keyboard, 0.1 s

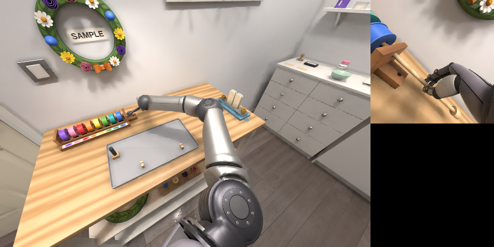R -258 462 585, -17 94 30, -41 -34 84, 5, tips 13 29 105, 21 46 106, 5 47 105, -9 36 47. Base. Head -50 45. Camera 516, 0 71 70, 100 0 0

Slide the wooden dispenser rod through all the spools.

> a2 s2 x5
